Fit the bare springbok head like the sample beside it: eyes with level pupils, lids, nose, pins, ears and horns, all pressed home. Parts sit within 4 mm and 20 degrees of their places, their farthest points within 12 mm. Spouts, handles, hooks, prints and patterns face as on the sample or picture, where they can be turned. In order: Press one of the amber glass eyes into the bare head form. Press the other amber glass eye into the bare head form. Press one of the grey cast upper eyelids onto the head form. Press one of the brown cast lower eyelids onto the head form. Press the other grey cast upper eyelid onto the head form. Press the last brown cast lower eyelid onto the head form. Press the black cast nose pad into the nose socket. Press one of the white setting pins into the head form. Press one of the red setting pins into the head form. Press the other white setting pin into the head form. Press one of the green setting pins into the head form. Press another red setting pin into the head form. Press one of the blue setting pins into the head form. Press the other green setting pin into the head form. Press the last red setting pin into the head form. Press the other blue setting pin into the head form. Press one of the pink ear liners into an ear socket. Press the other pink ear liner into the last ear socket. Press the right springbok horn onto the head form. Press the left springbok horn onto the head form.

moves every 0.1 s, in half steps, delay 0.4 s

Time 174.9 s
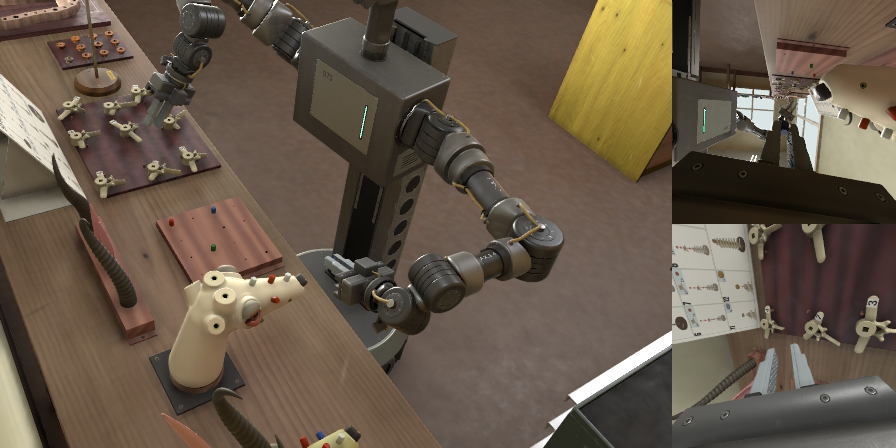C543 R413749592457586473562550560019e417663658 L526735473443526578418485445010e619706468

L454536477524498522500
L466524497521498517500
L480510506512498511500
L490504506507500506500
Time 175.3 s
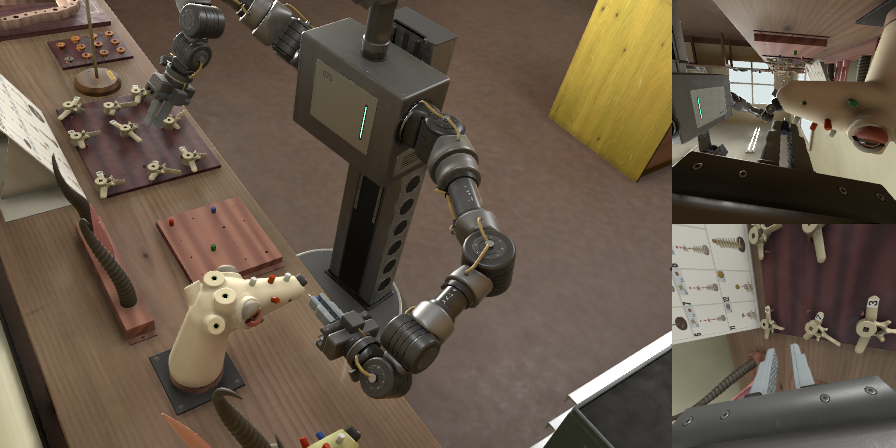C543 R413749592457586473562550560019e417663658 L518744456442502581420483443010e599714463

hold
hold
hold
hold
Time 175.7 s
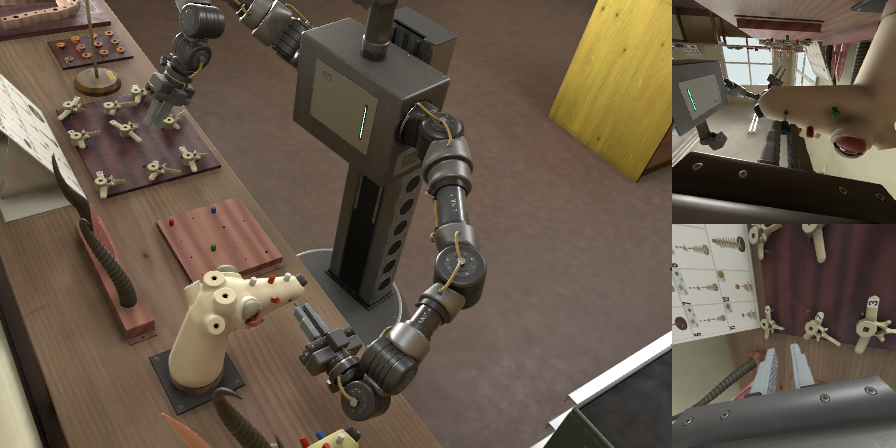C543 R413749592457586473562550560019e417663658 L512748454441487580423481440010e588726463

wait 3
L495502503500498498500
L492502507
L492502510
L491500512498500500500
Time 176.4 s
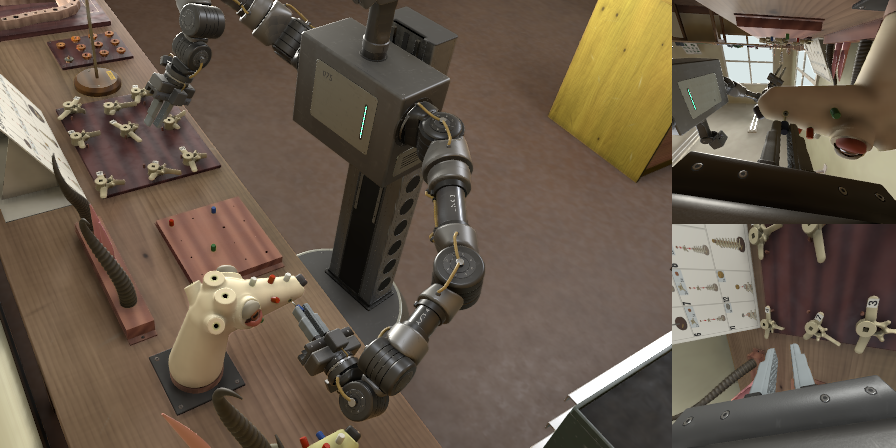C543 R413749592457586473562550560019e417663658 L512749454442486580422481440010e588726463

L488502518
L483502521
L483502521
L485500519
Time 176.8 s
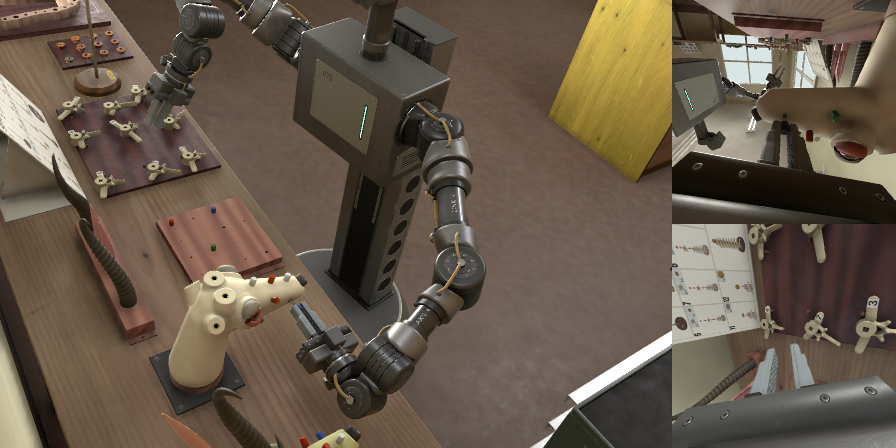C543 R413749592457586473562550560019e417663658 L511749456441486579423482439010e588727463

L488500518500502500500
L487500520
hold
L487500522
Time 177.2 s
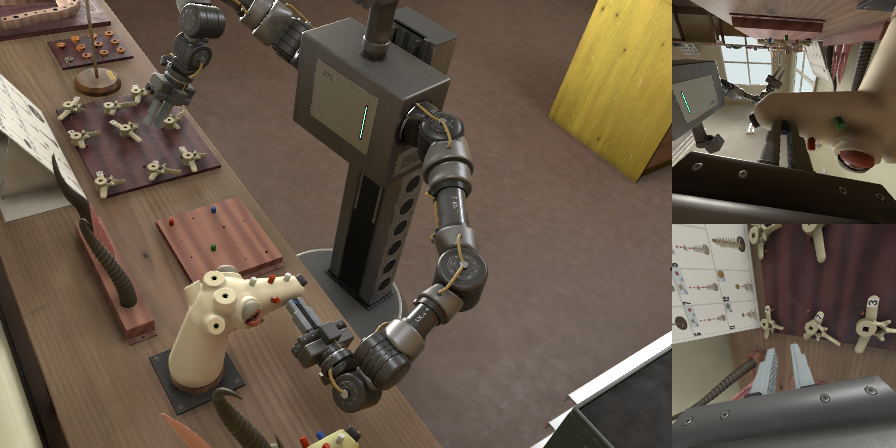C543 R413749592457586473562550560019e417663658 L508749459441487579423482439010e589728463

hold
R496500507
hold
hold
L492500510500502498500
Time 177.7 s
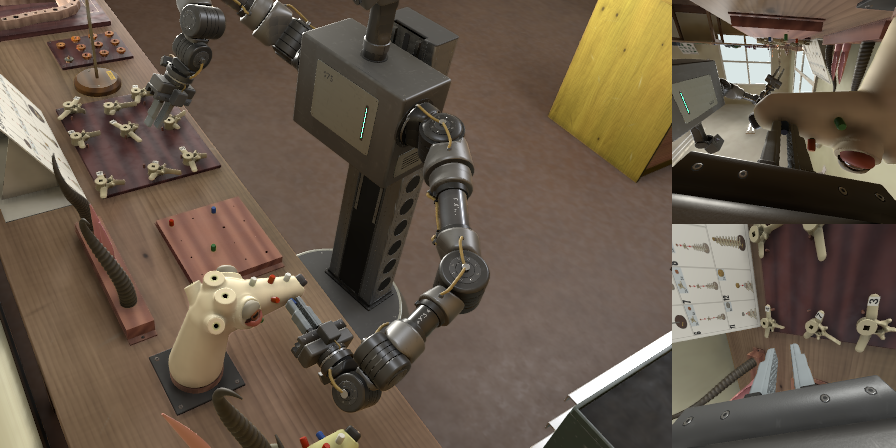C543 R414748591457586473562550560019e417663658 L508749459440486579423482439010e589729463

R497502503 L500500500500500498500
L500500498
L500500500500498500500
L498500500
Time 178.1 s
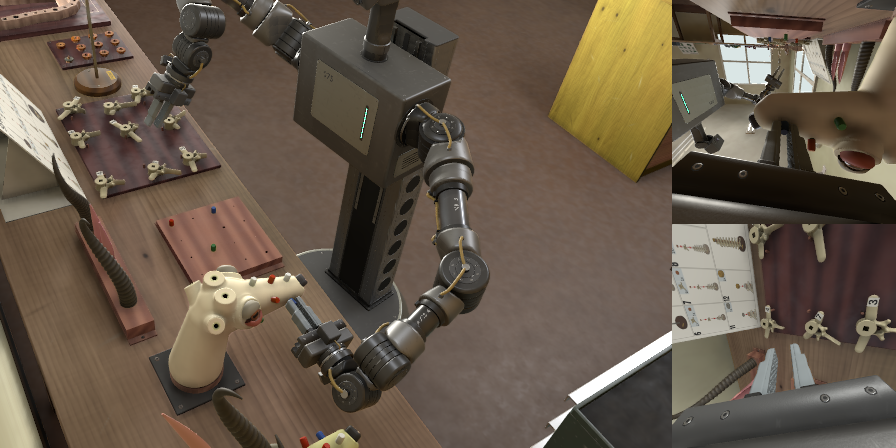C543 R413748591457586473562550560019e417663659 L508749459440486579423482439010e589729463

R500500498 L500500500
R500500498
L500500498
hold
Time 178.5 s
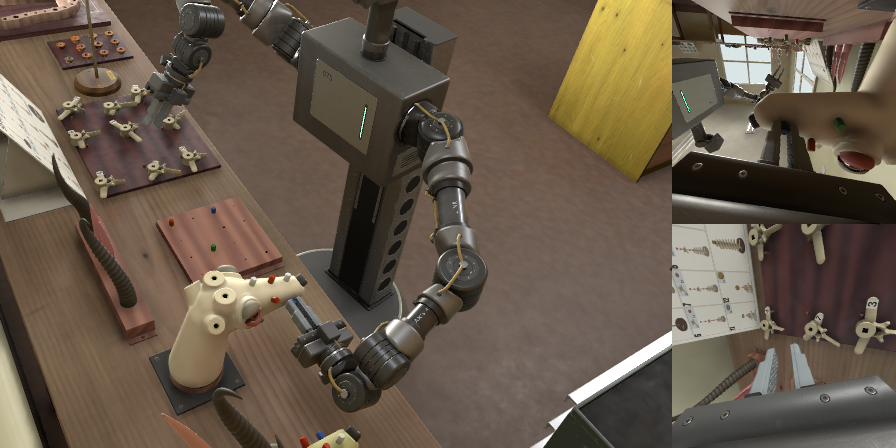C543 R413749592457586473563550560019e417664659 L508749459440486579423482439010e589728463

L500500498
R500500502 L498500500500500500510
L498500498500500500509
hold
L500500500
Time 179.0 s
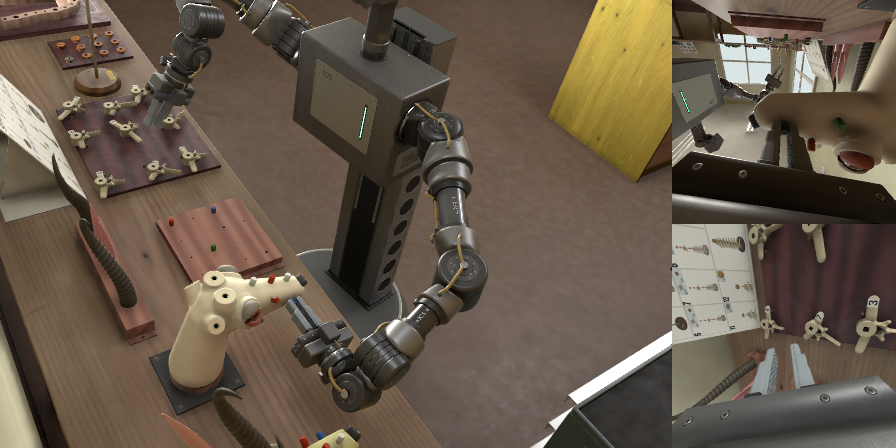C543 R413749592457586473562550560019e417663658 L508749459440486579423482439010e589729463

R503500497503498497500 L505498497
R506502491506492493500 L511498488
R521506470511486486503 L517496479496498501500
R542512440515480481500 L523494472489494502500
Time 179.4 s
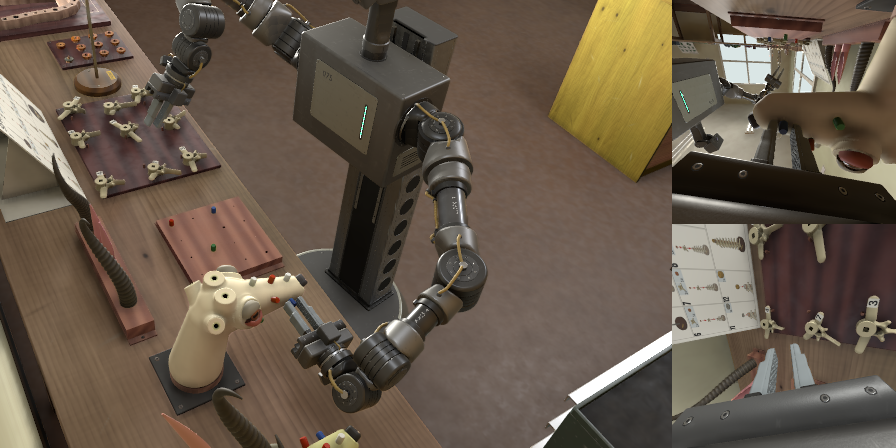C543 R413749592457586473562550560019e417663658 L508749458440486579423482439019e589729463

R560514413517478479500e509486404 L525482469481490504500
R569516401515480481500e514488388 L525472471472488504500
R572516395512482482500e519494385 L522458476464486504500
R571518399510484482500e521504388 L520450482462486504500
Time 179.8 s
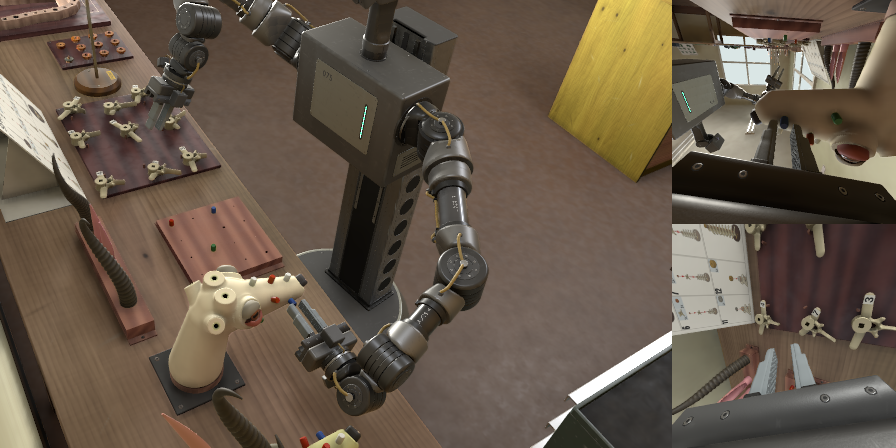C543 R416749588464590475561543566022e417664657 L510749456440487579424481438019e589728463

R571520401508484483500e524510393 L518446483460488504500
R571520399506484483500e530516394 L516446485460490504500
R570524399505484485500 L513454487460490504500
R570526399505484485500 L513460488460492504500
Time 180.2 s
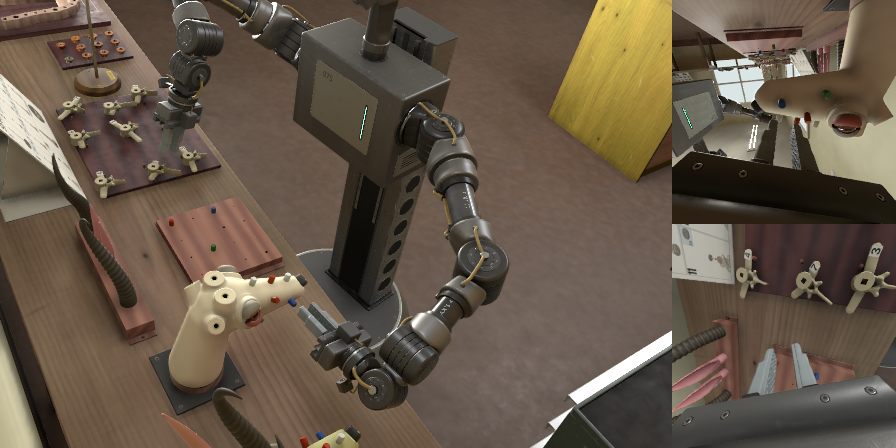C543 R429753569479596480556528578022e419662636 L515743450433501574430467437019e597721463

R569532401508484483500 L512470490461492502500
R567536402506482481500 L510480492461494502500
R563546408506482481500e543548409 L510490494461494500500
R558554414505480479500e541554417 L508498493459496499500
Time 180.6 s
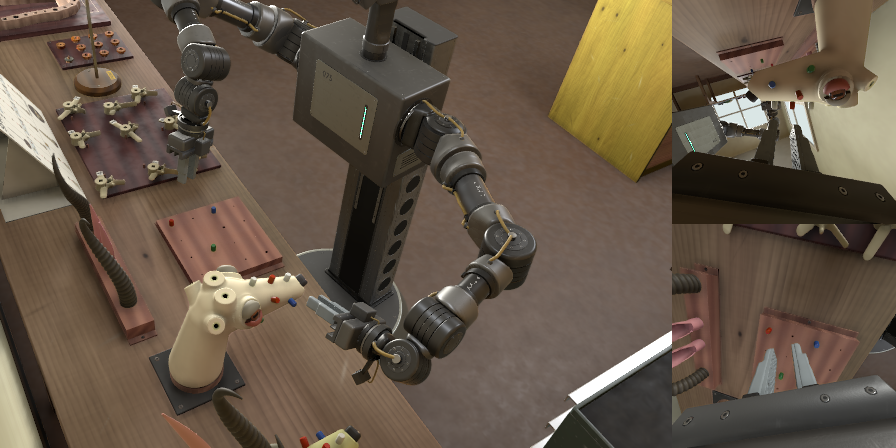C543 R443757549492598484550518585022e425665615 L518733448428518567435449444019e607709464

R546558432504480480500 L507504495461498500500
R528554455504482482500 L505508495462498498500
R513544478503488486500 L502506498466500497500
R504524493500494492500 L502504500474500496500
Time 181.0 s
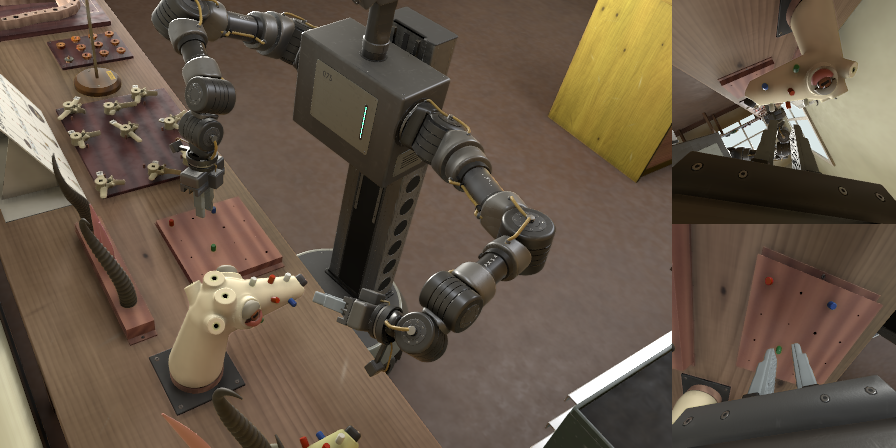C543 R456765530506599489541507591022e433673596 L520730446425534556438435457019e613700466

R500510500499498496500 L502502502482500498500
R500502502
L500500500
L498500500500500500500
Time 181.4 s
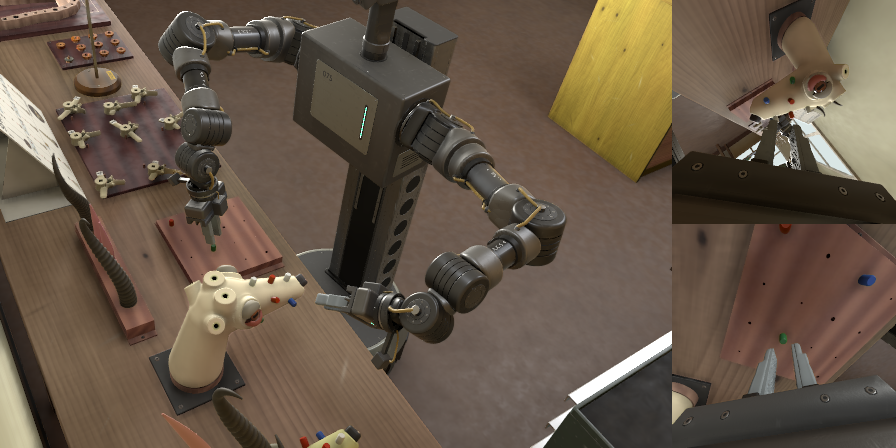C543 R462774521518598494532500595022e438683585 L521731445425547547437427472019e617695468

L498500500
hold
hold
R500510500
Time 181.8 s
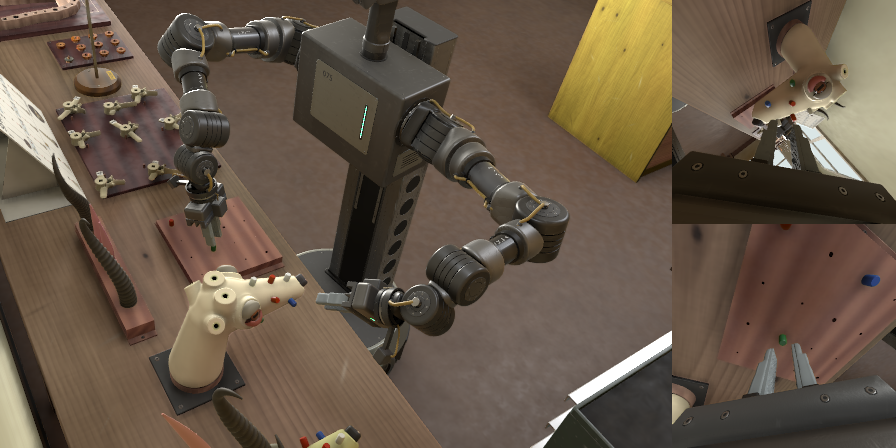C543 R462775521519598493531500595022e437685585 L521731445425551543437426478019e618694469

R500520500500498500500
R500528500
R500528500
R500522500
R500514500
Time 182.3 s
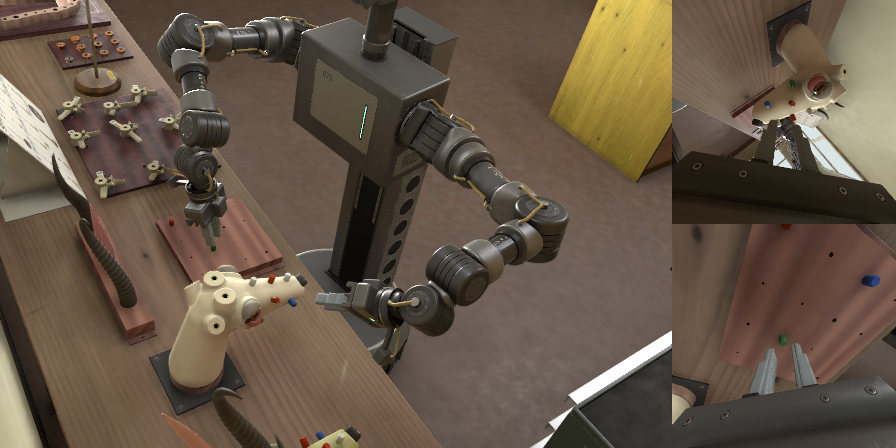C543 R462776521519598493531500595022e437685585 L521731445425551543437426478019e618694469

hold
hold
hold
R500500502500500500477
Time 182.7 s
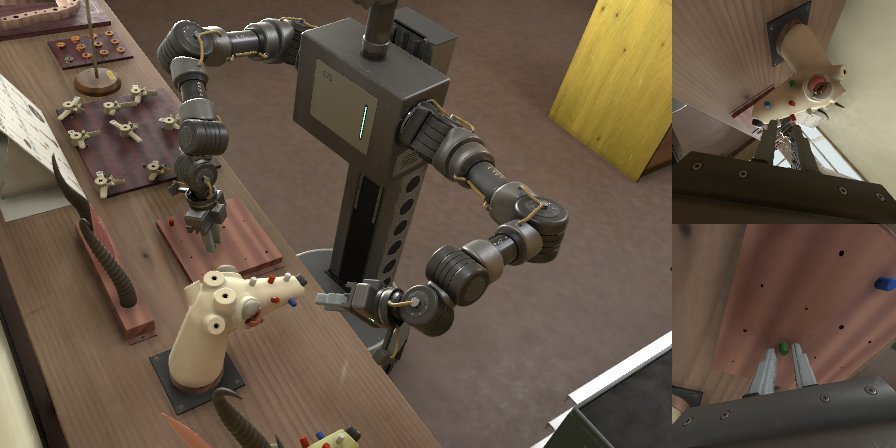C543 R462781521520598494530500595022e437689584 L521731445425551543437426478019e618694469

hold
hold
R500498500
hold
hold
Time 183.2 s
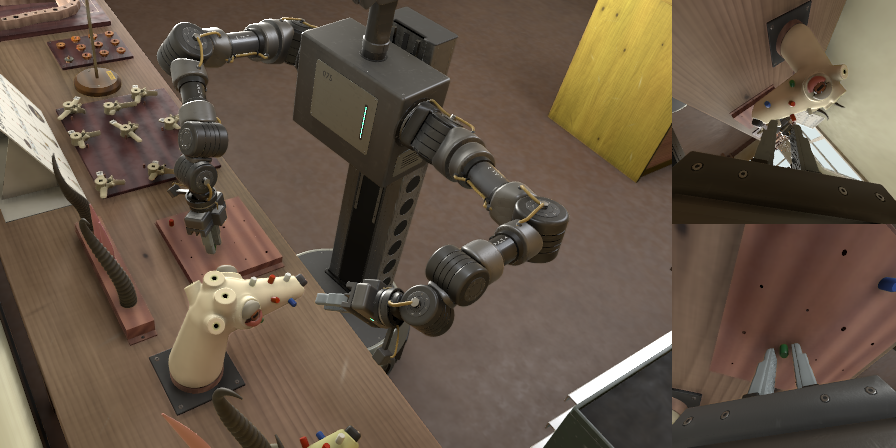C543 R462782521520598494530500595022e437689584 L521731445425551543437426478019e618694469

R500494500
R500484500
R500470500
R500456500
R500448498493500496500
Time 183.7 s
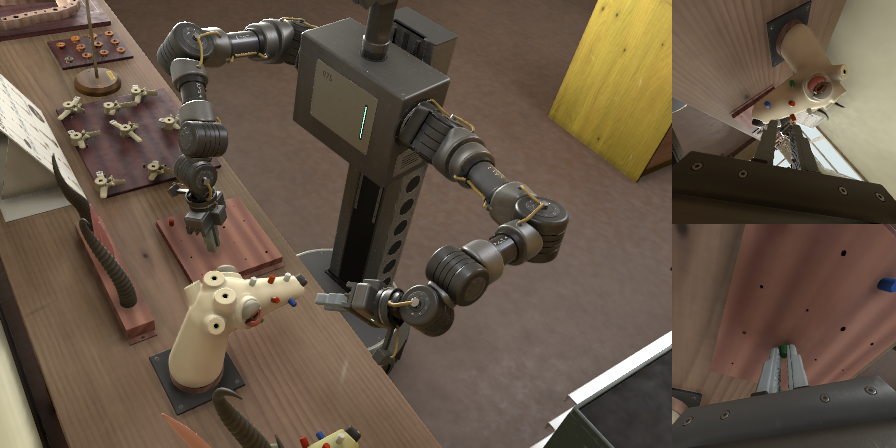C543 R462782521520598494530500595010e437689584 L521731445425551543437426478019e618694469

R503444497482498488500
R504444491471498483500e447486562
R503442484465498480500e444492568
R507440477464498480500
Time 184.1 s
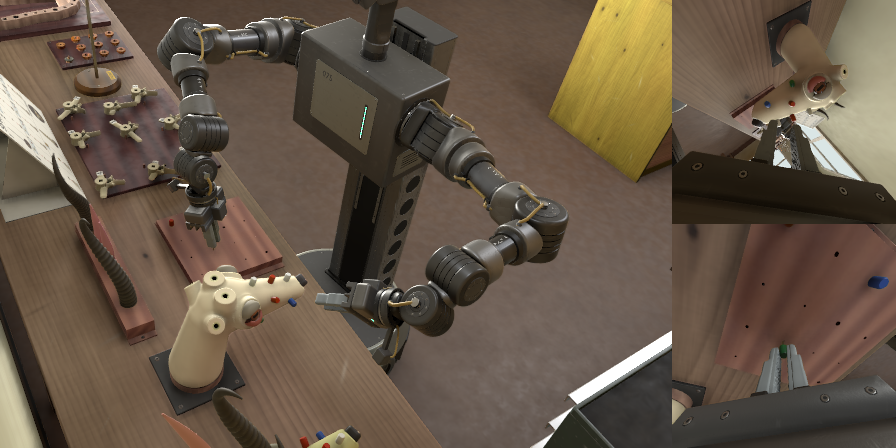C543 R462777521520598493530500595010e437686584 L521731445425551543437426478019e618694469

R513440470463498482500
R516446465463500482500
R517450461463500482500
R515456458463500482500
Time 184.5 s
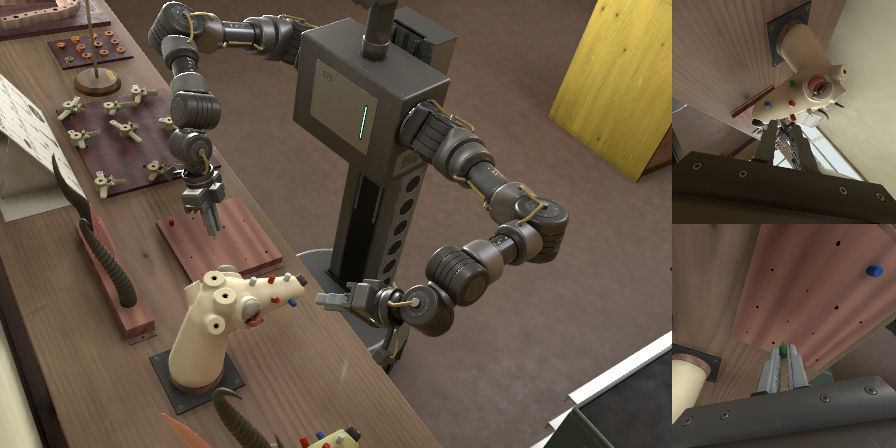C543 R462766519528593478530513595010e429682594 L521731445425551543437426478019e618694469

R517462452463500484500
R517470451463500484500
R520476447463500484500
R520482445461500483500
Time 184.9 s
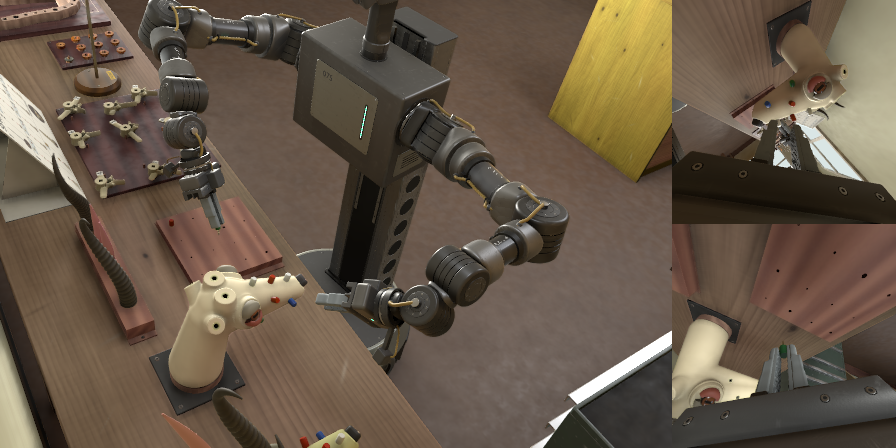C543 R465756514538583459532530590010e421686604 L521731445425551543437426478019e618694469

R523490444462502486500
R523496442462502486500e499574487
R523502442462502486500e505578479
R521508441460502485500e513588476
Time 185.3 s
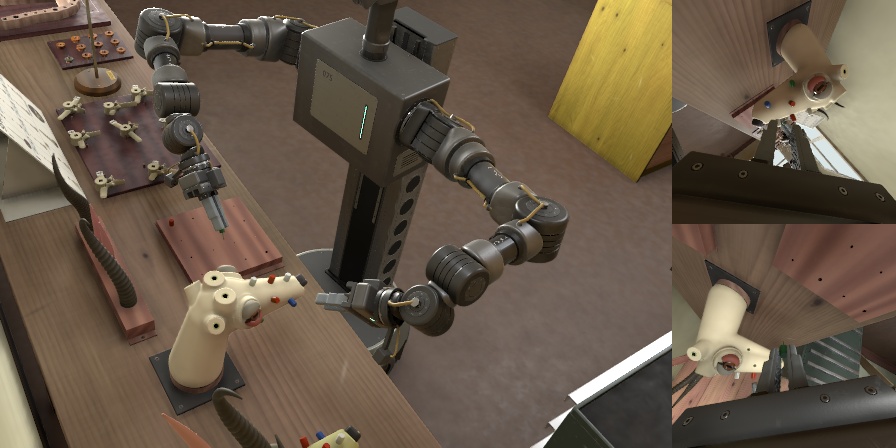C543 R469748503548562438537550579010e417695606 L521731445425551543437426478019e618694469

R522512439461504483500e520594476
R524512440461504483500
R524516440462506486500
R523512442462506486500
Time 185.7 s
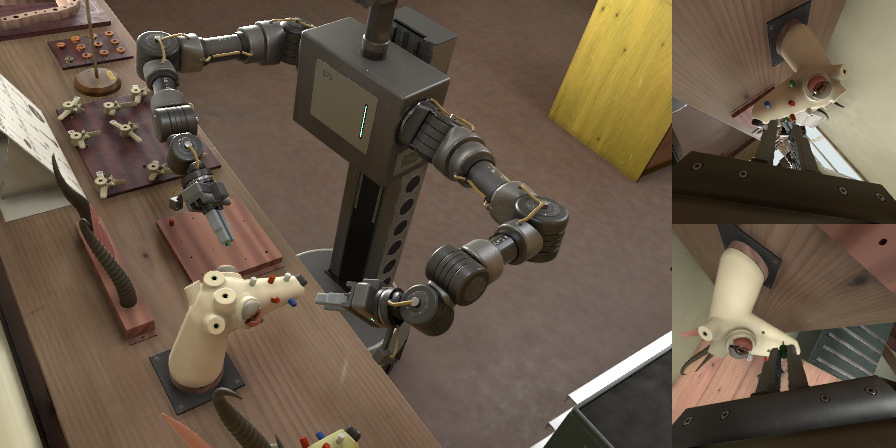C543 R473747493552543426542562566010e417709604 L521731445425551543437426478019e618694469

R522512447464506486500
R518508457470504489500
R513506468475504492500
R509500479483504494500
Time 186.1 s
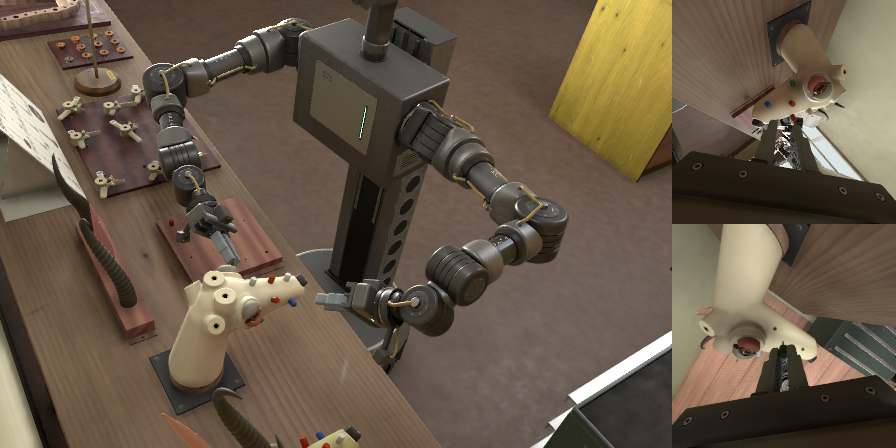C543 R477749480554513417551573545010e423728598 L521731445425551543437426478019e618695469

R506500489491502496500
hold
R500500500
hold
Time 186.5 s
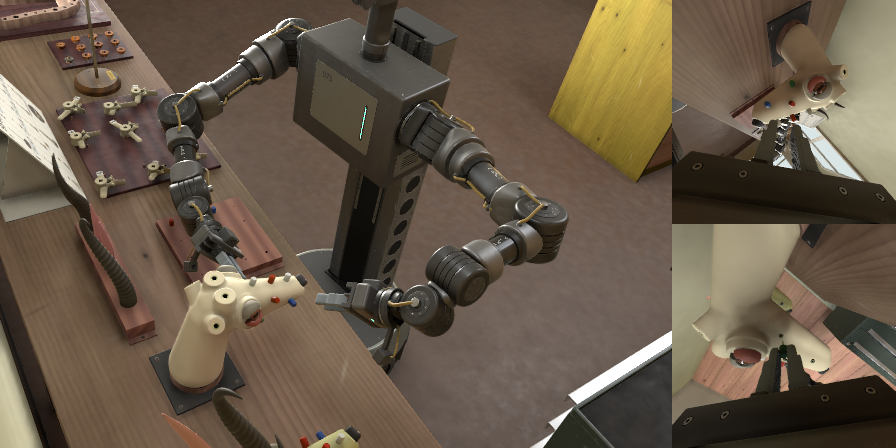C543 R481751470551492415558577527010e433743591 L521731445425551543437426478019e618695469

hold
hold
hold
hold
R501500496498502500500
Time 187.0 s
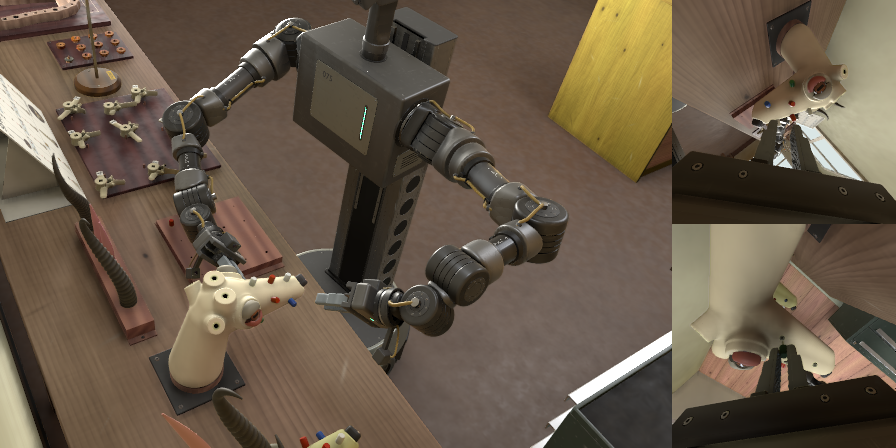C543 R482751469550487415560577523010e435746590 L521731445425551543437426478019e618695469

R502500492
R503500488
R503500486
R506500481
R511500476
R509498477
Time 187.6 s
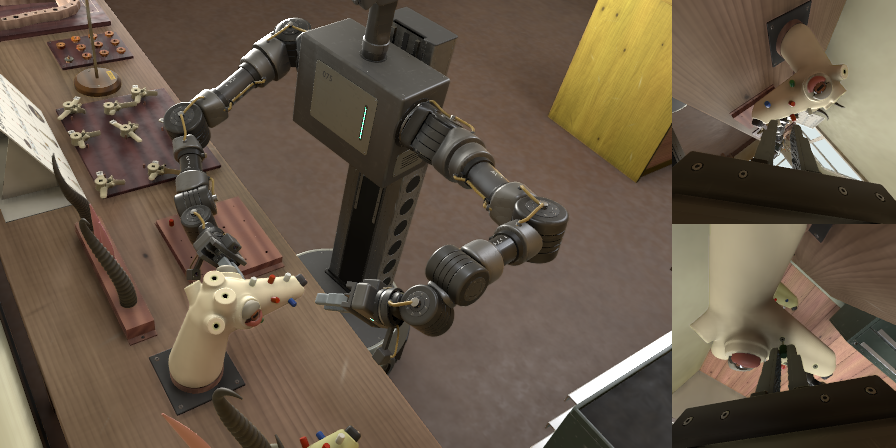C543 R482751468550486414560577522010e436746589 L521731445425551543437426478019e618695469

R508498481
R508498483
R508498483500502500500
hold
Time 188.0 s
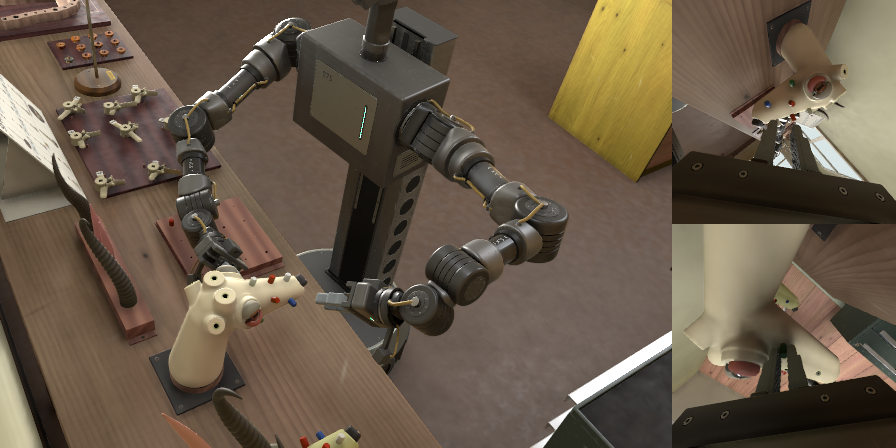C543 R483751464550486414560577522010e439746586 L521731445425551543437426478019e618695469

hold
R507498485 L503504495500500500500
hold
L503502497
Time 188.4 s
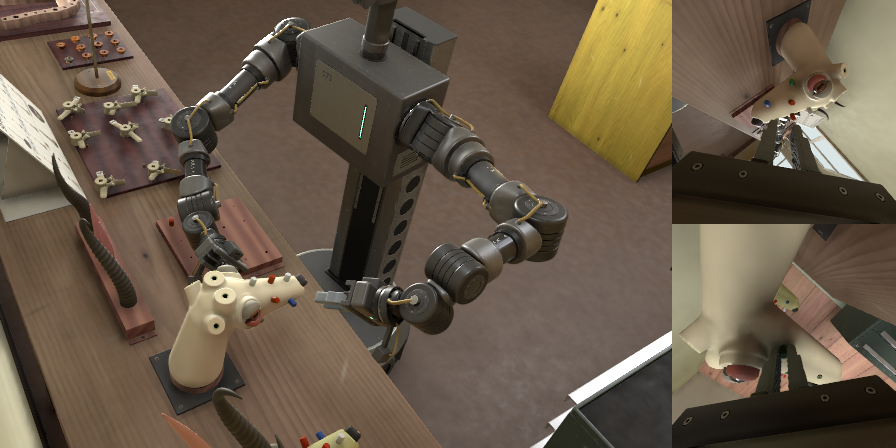C543 R484751463549486414560577522010e441746585 L521731446425551543437426478019e618695469

R505498489
R500500498 L501502496
R500500502
R500500502
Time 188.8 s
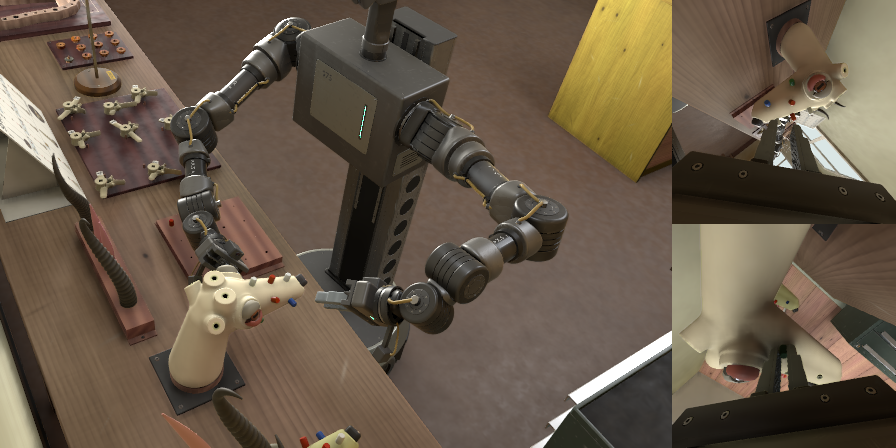C543 R484751463549486414560577522010e441746585 L521731446425551542437426478019e618695469

hold
hold
R500500502 L498500500
R500500502500500500510
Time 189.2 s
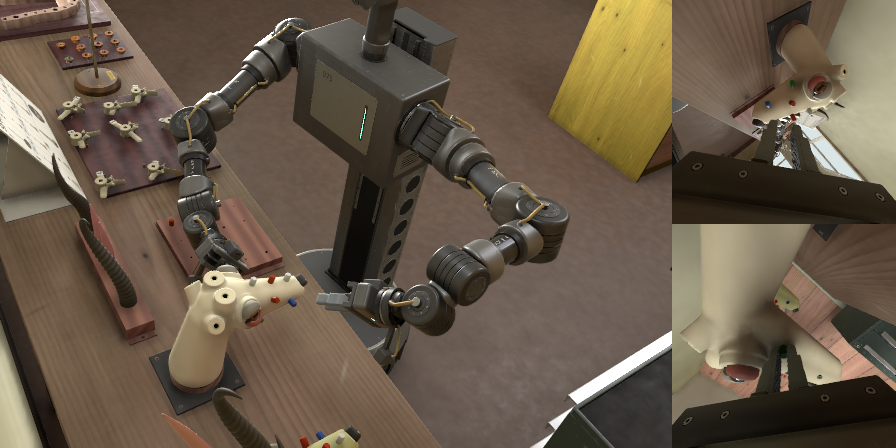C543 R484751463549486414560577522010e440746585 L522731445425551542437426478019e618694469

R500500502500500500509
hold
hold
R500500502 L502500500
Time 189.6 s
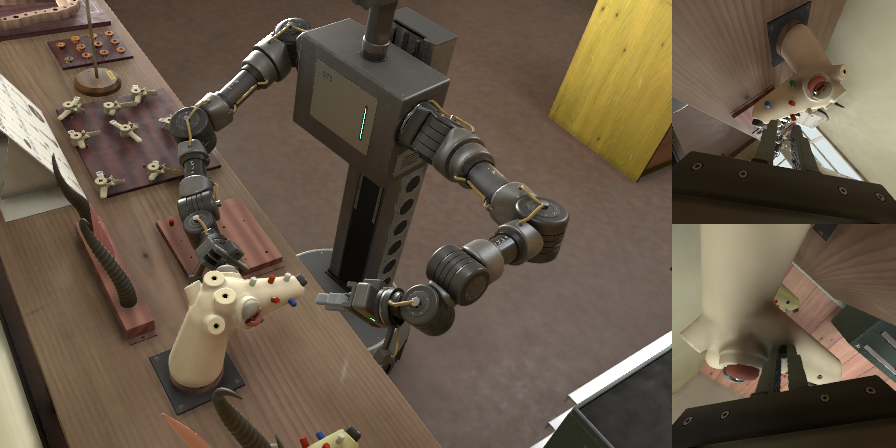C543 R484751463549486414560577522010e440746585 L521731445425551543437426478019e618694469

R496500509
R491498523
R486498538507498504500e459478530
R481498551514494509500e443456537
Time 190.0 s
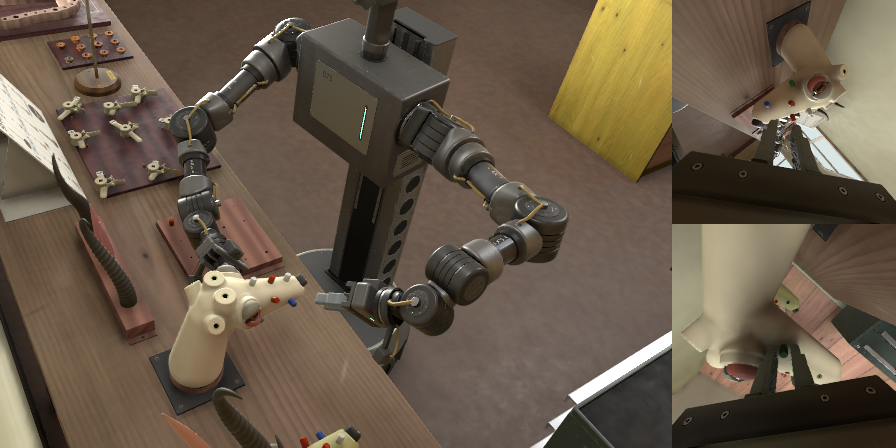C543 R483751464549486414560577522019e440746586 L521731445425551543437426478019e618694469

R473492559525492516500
R467492566533492519503
R462488571535492520500
R456488576536490520500
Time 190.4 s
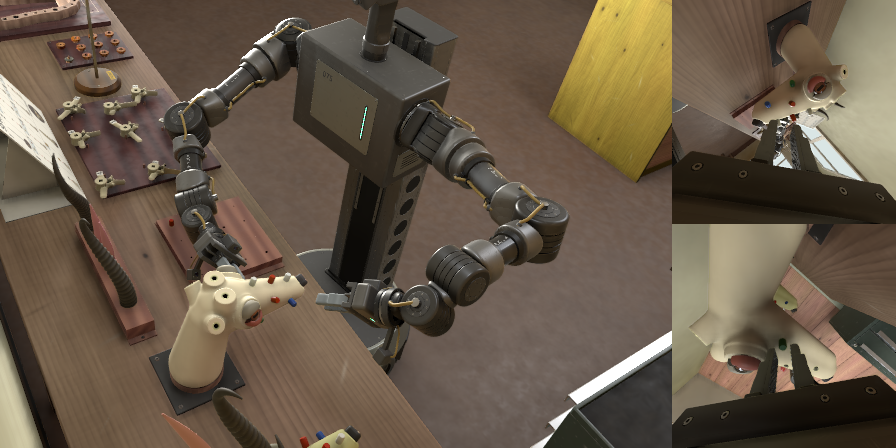C543 R482751469550490414559577525019e436745589 L521731445425551543437426478019e618694469

R452488579536490520500
R447488582536490522500e460392553
R445494584536490522500e470396551
R442496586536490520500e479398549
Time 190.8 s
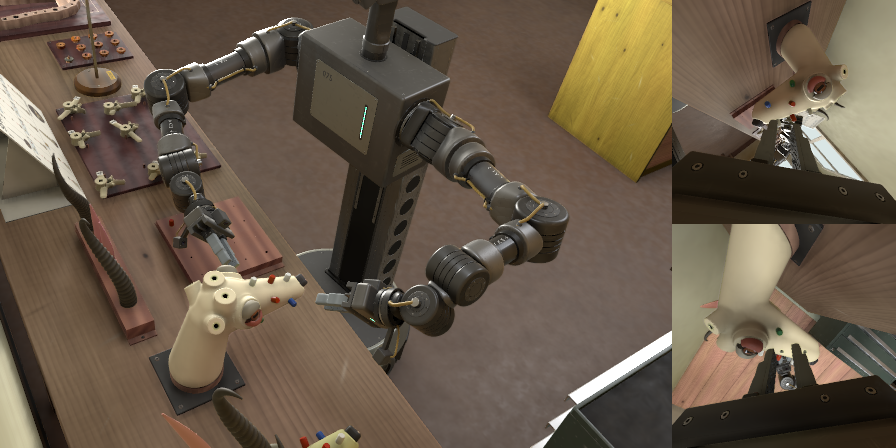C543 R475750482554514417548576543022e422730599 L521731445425551543437426478019e618694469

R442504586536490520500e489410541
R440508585538490521500e494418538
R440518585538490523500e500430529
R441524583538490523500e506436520
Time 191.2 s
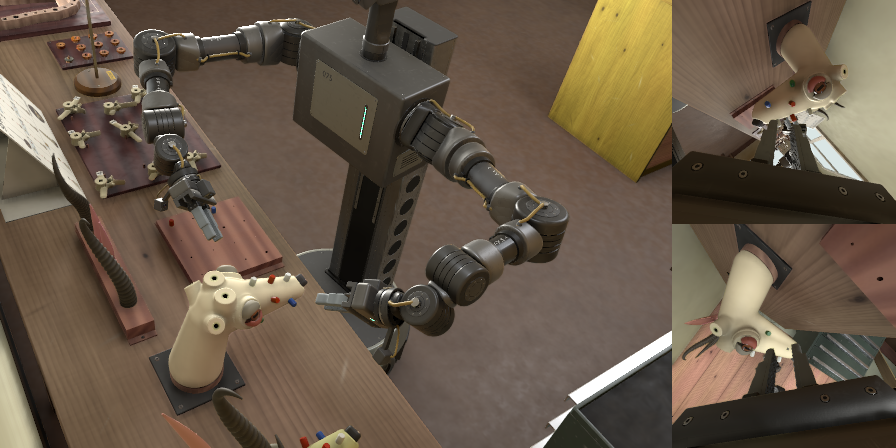C543 R464748498555541427534569564022e414710610 L521731445425551543437426478019e618694469

R444532578536490520500e510444508
R447538574536492520500e515448497
R450546567536492522500
R454552561538490523500
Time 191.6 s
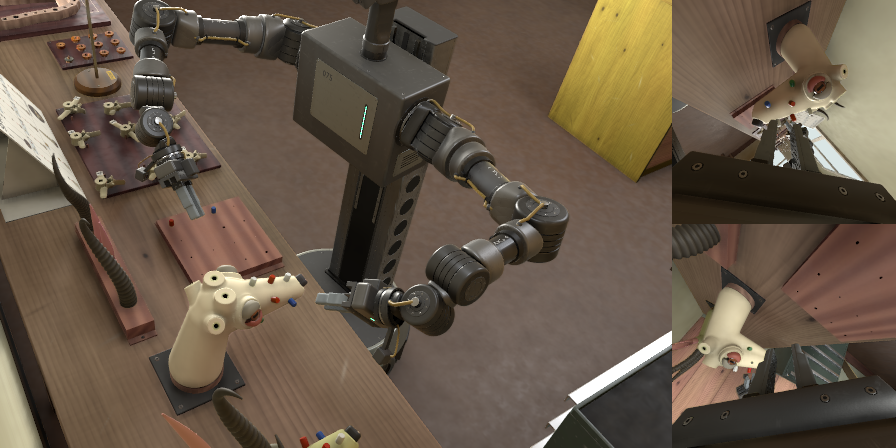C543 R454750513552562441522557579022e412694618 L521731445425551543437426478019e618694469

R459558555538490523500
R465562548536492522500
R473562537534492522500
R479558528535492520500
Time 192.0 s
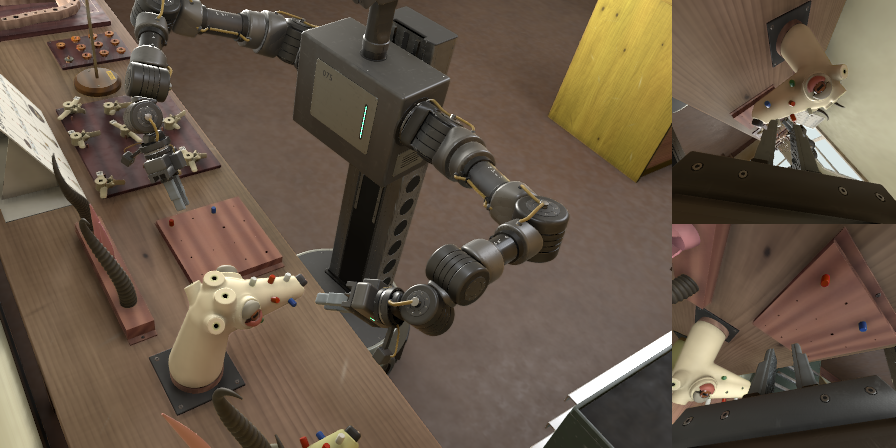C543 R442759529543582463509537593022e414685619 L521731445425551543437426478019e618694469

R488546518529494517500
R494532509522496513500
R497518503512496509500
R497510503e507510485
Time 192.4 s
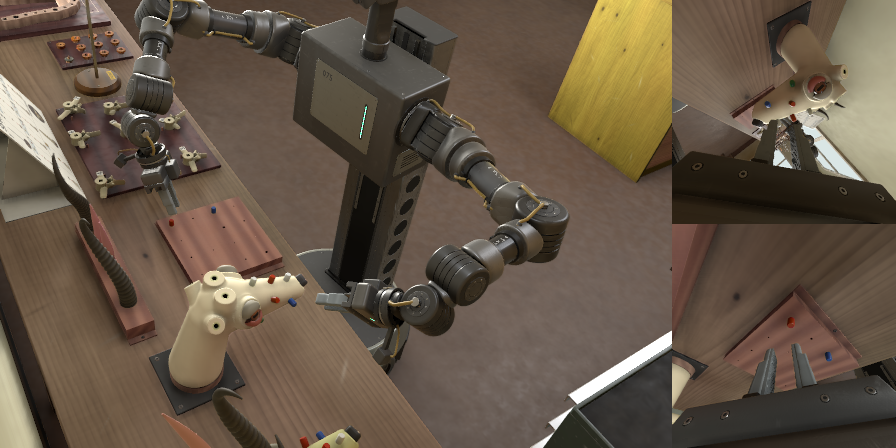C543 R436770538532594487500514599022e419681610 L521731445425551543437426478019e618694469

R500504502e499512496
hold
hold
hold
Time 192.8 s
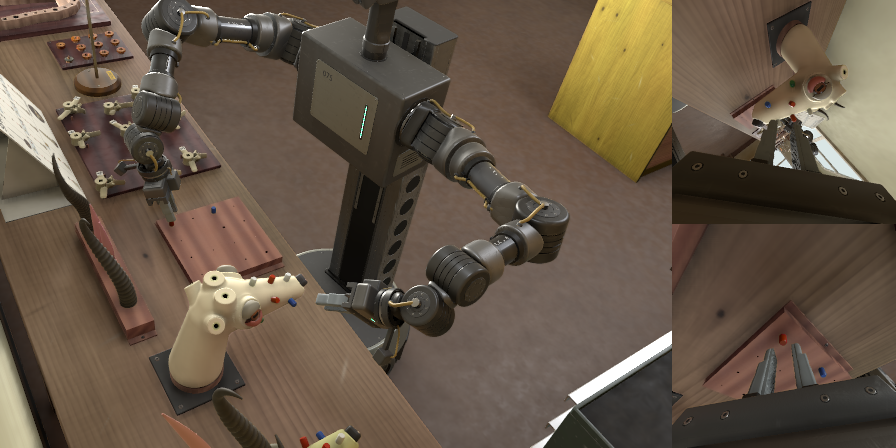C543 R434776540524597500496501600022e426681599 L521731445425551543437426478019e618694469

R500508500
R498518500
R498526500502500500500
R500526500
R500520500
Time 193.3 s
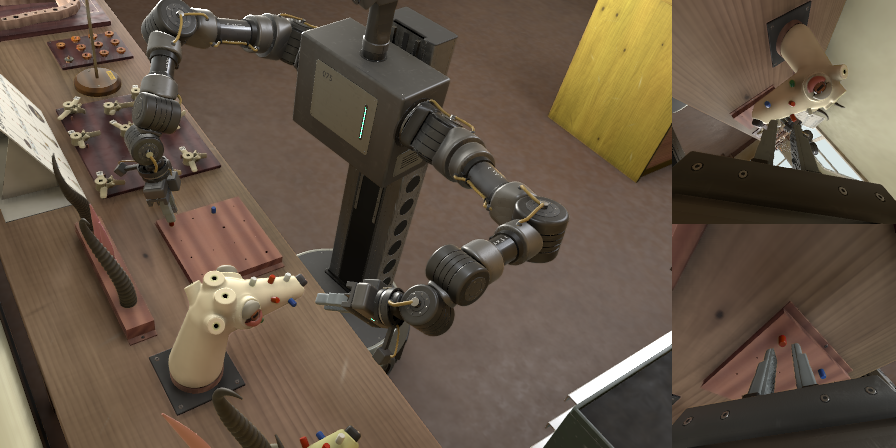C543 R434777540524597500496500600022e426683599 L521731445425551543437426478019e618694469

R500512500
hold
hold
hold
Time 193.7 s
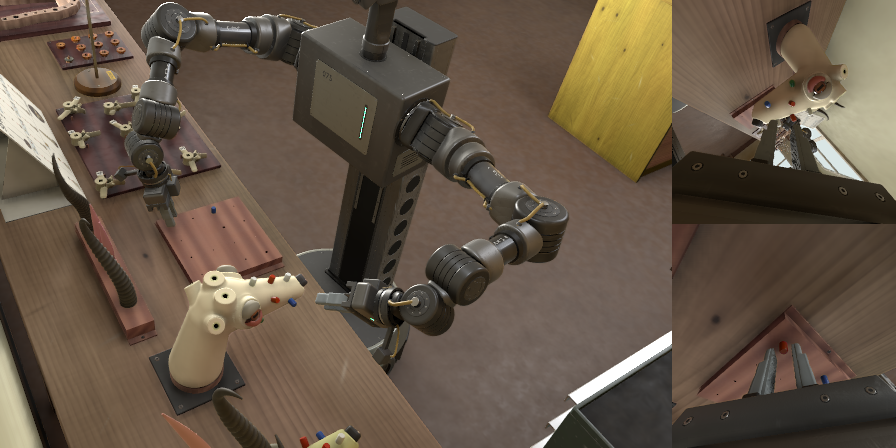C543 R434780540524597501496500600022e426686597 L521731445425551543437426478019e618694469

R500500500500500500478
hold
hold
R500500502
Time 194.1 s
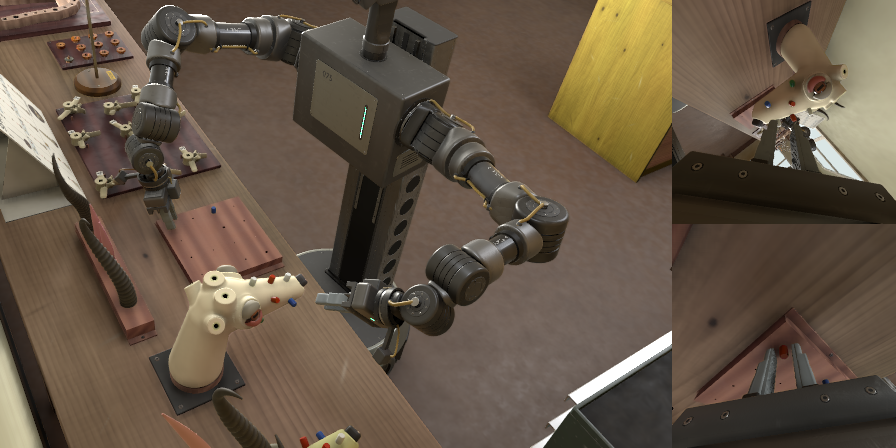C543 R434782539524597501496500600022e426687597 L521731445425551543437426478019e618694469

hold
hold
R500494500
R500484500
R500466500
